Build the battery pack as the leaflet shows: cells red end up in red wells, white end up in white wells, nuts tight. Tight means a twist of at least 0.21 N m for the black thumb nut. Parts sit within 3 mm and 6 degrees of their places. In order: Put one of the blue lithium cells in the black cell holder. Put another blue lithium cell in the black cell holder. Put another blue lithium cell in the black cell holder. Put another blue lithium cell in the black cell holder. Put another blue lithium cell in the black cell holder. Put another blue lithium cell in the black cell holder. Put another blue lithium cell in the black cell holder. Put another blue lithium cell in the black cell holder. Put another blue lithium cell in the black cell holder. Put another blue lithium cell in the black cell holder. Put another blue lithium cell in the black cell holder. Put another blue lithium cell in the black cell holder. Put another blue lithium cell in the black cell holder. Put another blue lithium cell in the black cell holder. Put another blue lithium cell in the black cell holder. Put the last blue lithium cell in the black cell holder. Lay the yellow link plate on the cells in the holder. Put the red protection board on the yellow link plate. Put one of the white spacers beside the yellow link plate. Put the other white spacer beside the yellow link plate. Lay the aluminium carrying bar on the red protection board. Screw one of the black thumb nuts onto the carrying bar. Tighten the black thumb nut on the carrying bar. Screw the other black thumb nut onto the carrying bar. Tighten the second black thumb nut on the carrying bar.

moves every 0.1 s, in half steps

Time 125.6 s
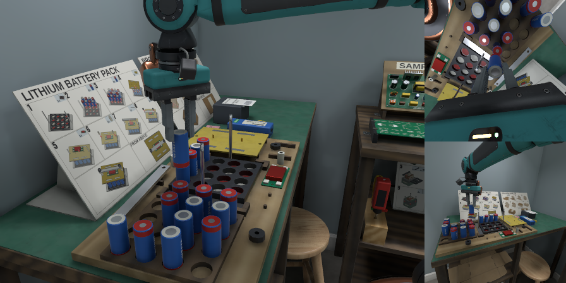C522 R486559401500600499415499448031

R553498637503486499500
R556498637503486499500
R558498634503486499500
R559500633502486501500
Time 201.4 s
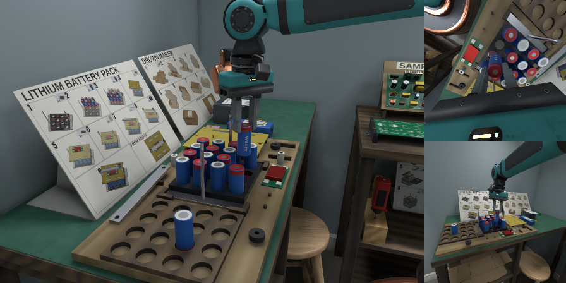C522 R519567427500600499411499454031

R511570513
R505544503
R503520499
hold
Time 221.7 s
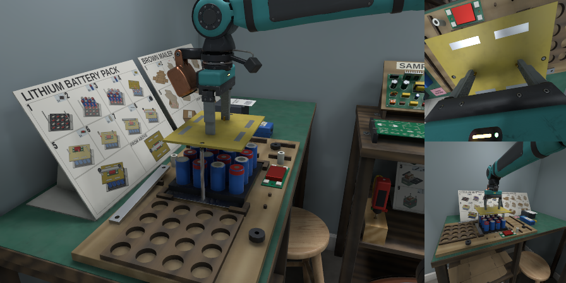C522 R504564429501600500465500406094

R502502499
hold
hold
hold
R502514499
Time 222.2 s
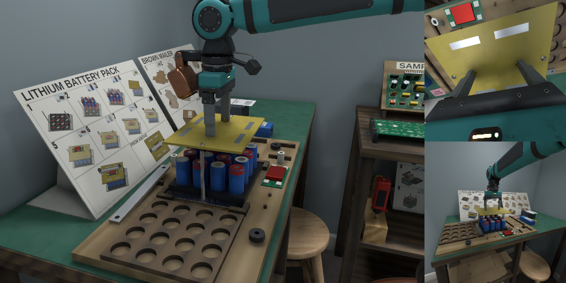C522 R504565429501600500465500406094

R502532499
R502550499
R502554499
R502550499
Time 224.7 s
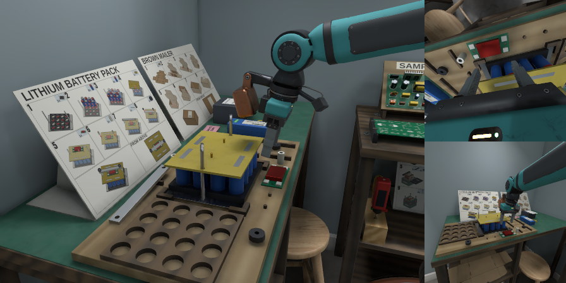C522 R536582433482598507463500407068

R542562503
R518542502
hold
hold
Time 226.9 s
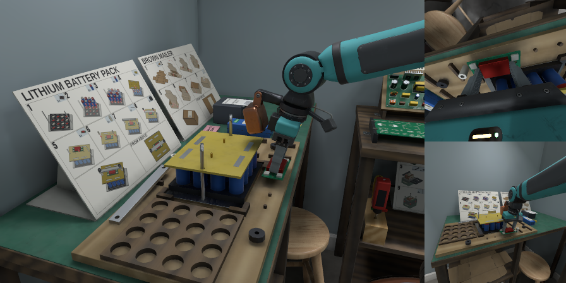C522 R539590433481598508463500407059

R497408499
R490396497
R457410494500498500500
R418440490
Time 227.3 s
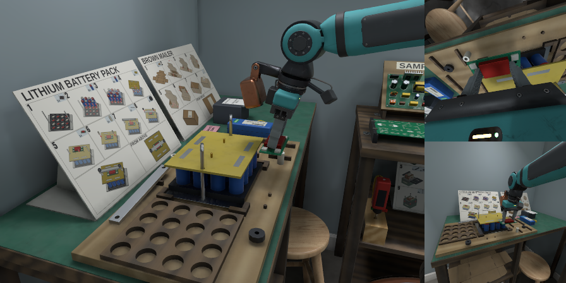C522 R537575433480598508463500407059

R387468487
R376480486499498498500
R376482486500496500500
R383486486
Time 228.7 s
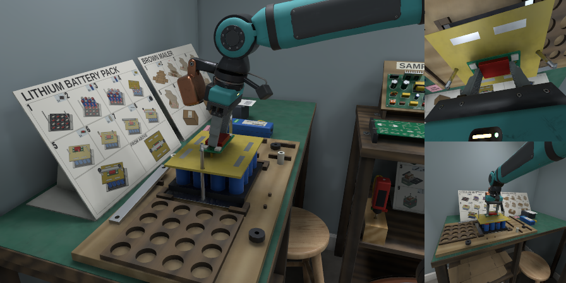C522 R503572429482598507466500406059

R502510499
R502510499
R502510499
R502510499
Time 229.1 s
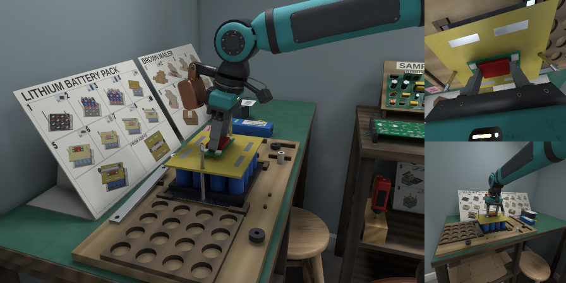C522 R503575429482598507466500406059

R502510499
R502508499
hold
hold
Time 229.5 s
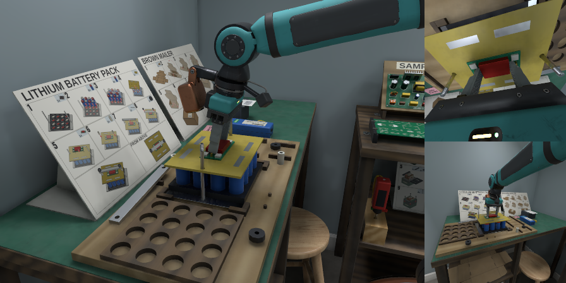C522 R503576429481598507466500406059

hold
hold
R502498499500500500510
R502498499500502500504
R502494499
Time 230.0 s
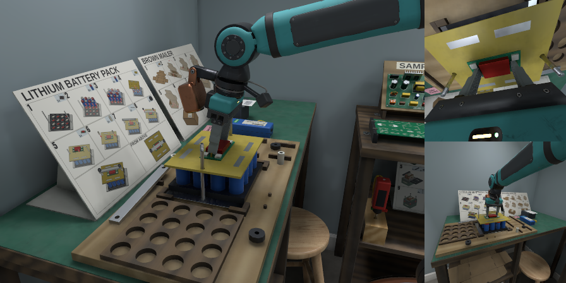C522 R503576429481598507465500406063

R502476499
R504458500500498500500
R518456508499494498500
R537468518500486496500
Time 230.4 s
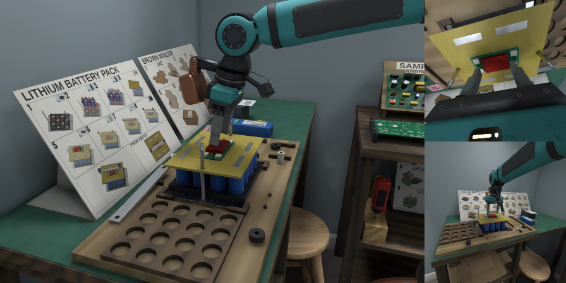C522 R505571429482598506467500406063

R565492534499478492500
R589512546499470490492
R603526553498464486500
R609530556499462486488
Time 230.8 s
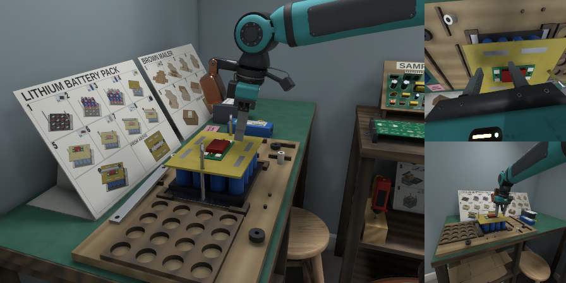C522 R519573437487599503484501401045

R610532554499462484500
R610532556500462484488
R608532556501462484500
R601534552500464486494
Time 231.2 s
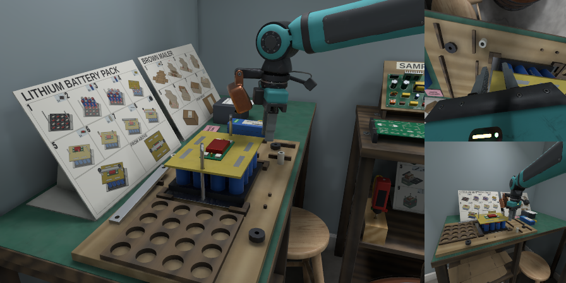C522 R537579447495600500507501400025

R578538541500474488500
R554538527501482492500
R526528514
R512514504
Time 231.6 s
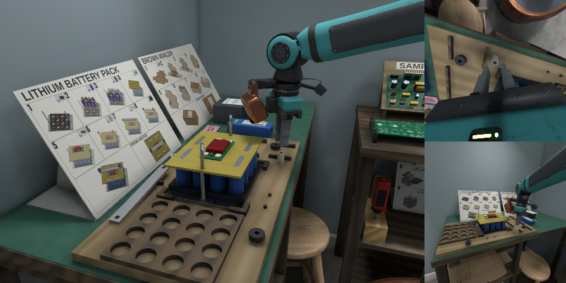C522 R546585451499600500517500401025

hold
hold
hold
R502518500
R502536500
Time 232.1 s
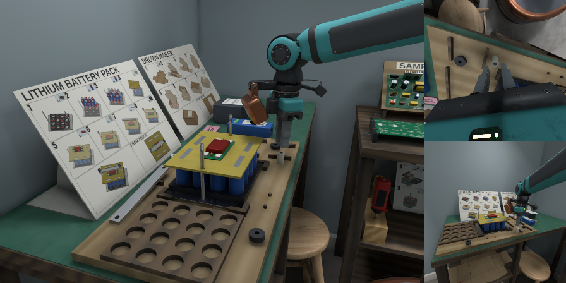C522 R546585451500600500517500401025

R500548500
R500544500
R500530498
R502514498
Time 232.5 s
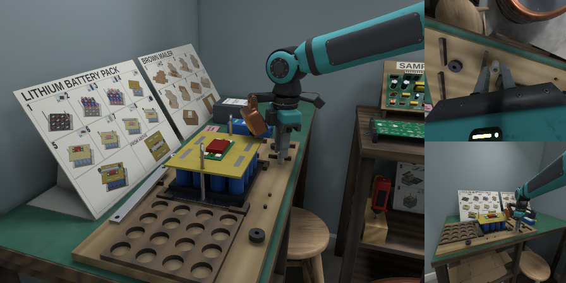C522 R546593451500600500517500401025

R502504498500500500500
R502500500500500500487
hold
hold
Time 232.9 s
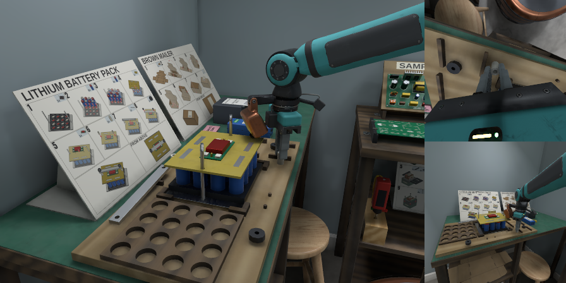C522 R546594451500600500517500401017

hold
R500494498
R500476498
R500456498
R498438500500498500500
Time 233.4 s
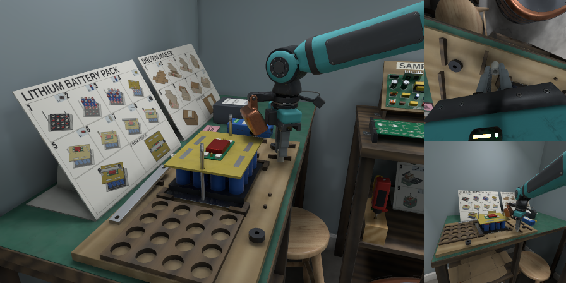C522 R546591451500600500517500401017

R490430498500494500500
R472420499500486500500
R451410501500478500500
R430408502500470500500
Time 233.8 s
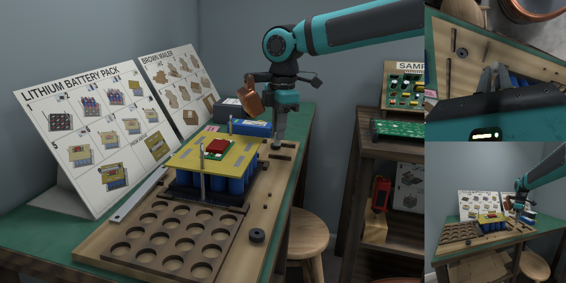C522 R542578452500600500524500403017

R418412500500464500500
R412416501500460500500
R409420500500458500500
R409424500498458499500
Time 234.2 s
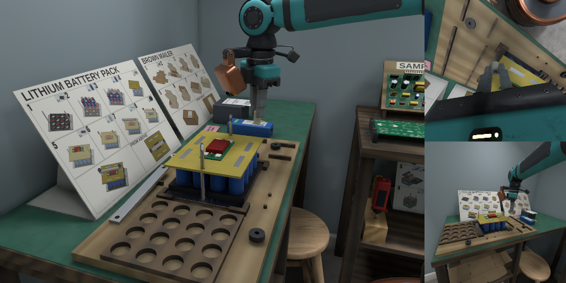C522 R527564452500600500545500411017

R412432501498460499500
R428452500499468502500
R447474501499476502500
R471490499
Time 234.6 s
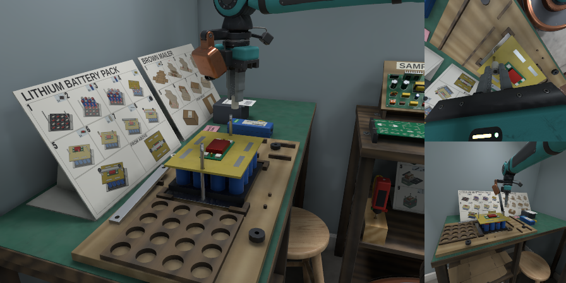C522 R515555452500600500561500420017

R488496499500494500500
R498498499
hold
hold
R503500500
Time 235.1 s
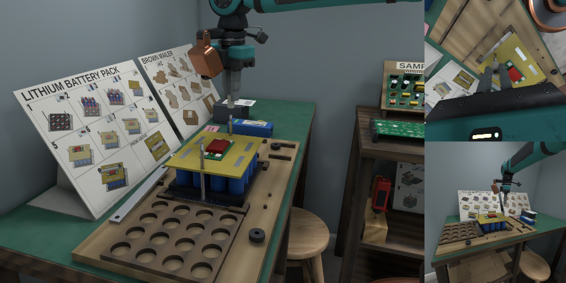C522 R512555452500600500564500423017

R503506500
R503510500
R501512498
R501512498
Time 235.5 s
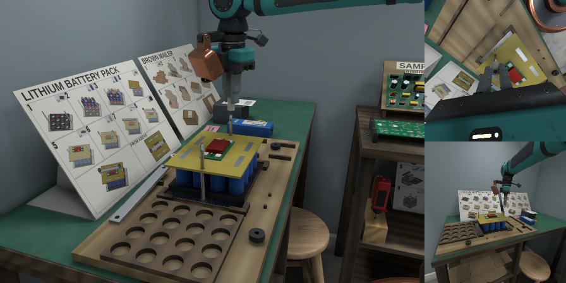C522 R512556452500600500564500423017

R501512498
R503512500
R503512500
R503512500
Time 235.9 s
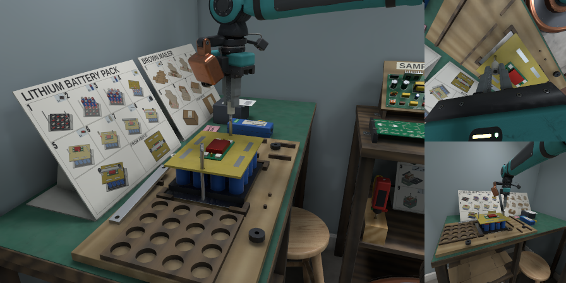C522 R512559452500600500564500423017

R501514498
R500510500
R500506500
hold
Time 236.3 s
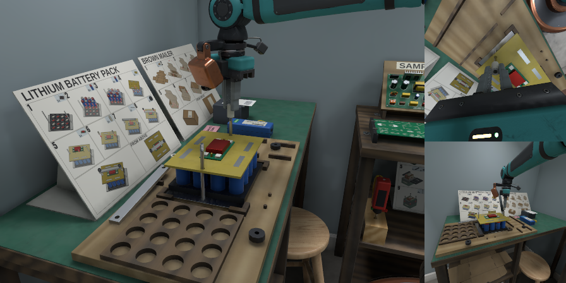C522 R512561452500600500564500423017

hold
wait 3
R501514498
R501532498
R501548498
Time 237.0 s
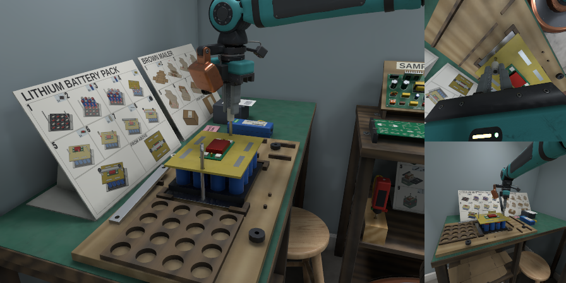C522 R512563452500600500564500423017

R503554500
R503548500
R503540500502500501500
R501524498
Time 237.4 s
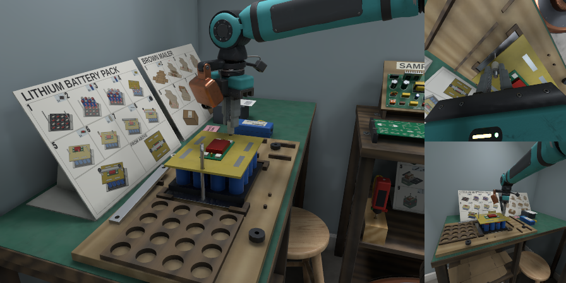C522 R512572452500600500564500423017

hold
hold
hold
R503498500500500500510
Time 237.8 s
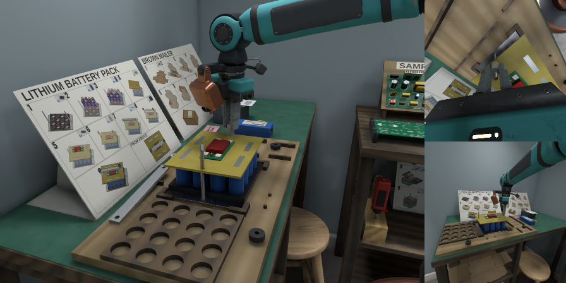C522 R512574452500600500564500423020

hold
hold
hold
R501494498
R501476498
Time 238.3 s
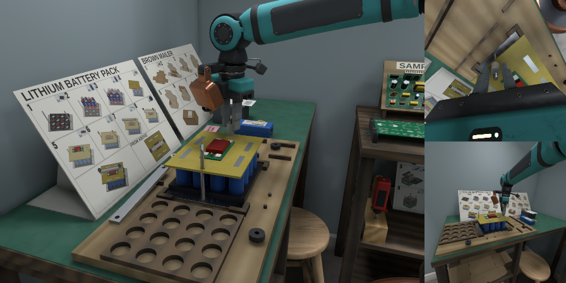C522 R512573452500600500564500423027

R501454498
R501434498
R501420498
R498402499500498500500
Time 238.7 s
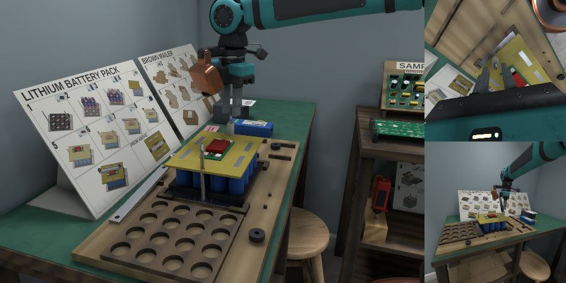C522 R512562452500600500564500423027

R491396498500496500500
R463444495500484500500
R433508493500472500500
R406562492500462500500
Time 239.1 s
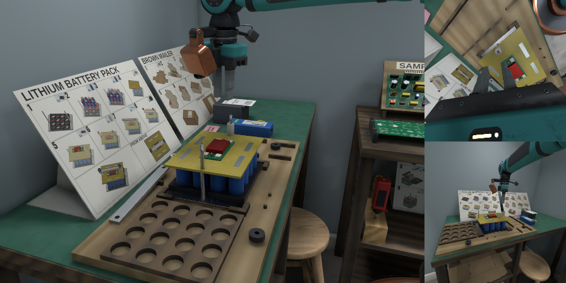C522 R505555452500600500571500430027

R398582490500458500500
R399586490500458500500
R399588489500458500503
R400588490500460500500
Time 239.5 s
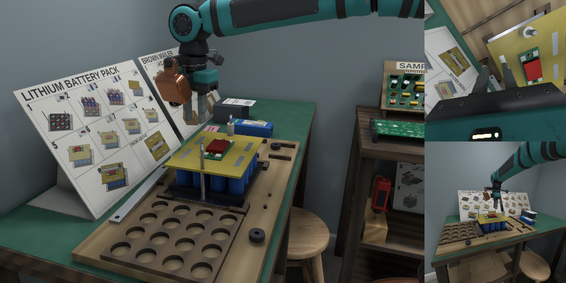C522 R490568451500600500585500447029

R405586491498460501500
R428576493499470503500
R455562494499482503500
R481538497501492502500
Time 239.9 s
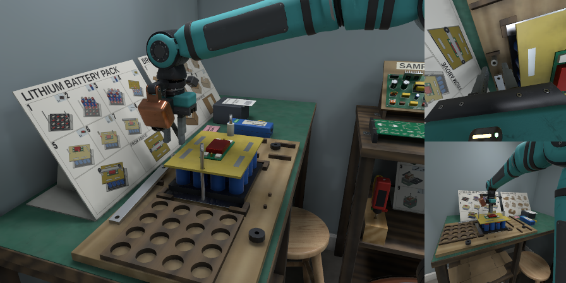C522 R476582449500600500593500464030

R495518498
hold
hold
hold
R502518499
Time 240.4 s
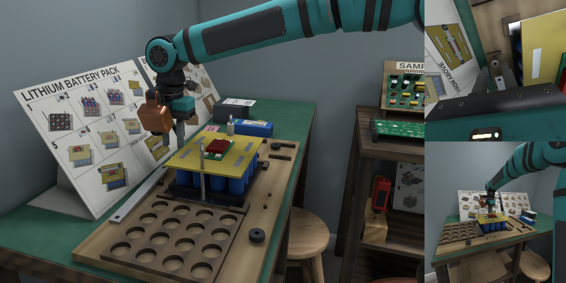C522 R475585449500600500594500465030

R503540501
R501554502
R500550500
R502530499
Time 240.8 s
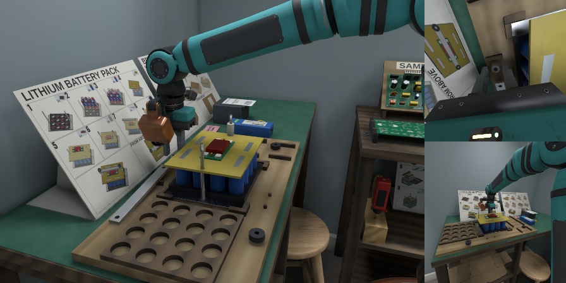C522 R475591449500600500594500465030

hold
R502502499
R502498499500500500482
hold
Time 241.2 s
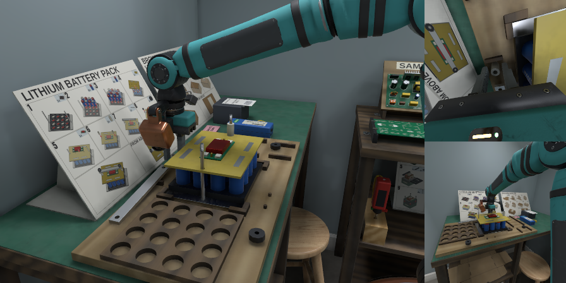C522 R475595449500600500594500465029

hold
hold
R502494499
R502476499
R502456499
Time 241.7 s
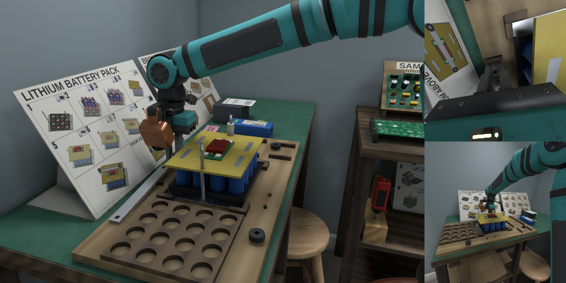C522 R475594449500600500594500465016

R503438497
R505428492
R513414476
R519402459
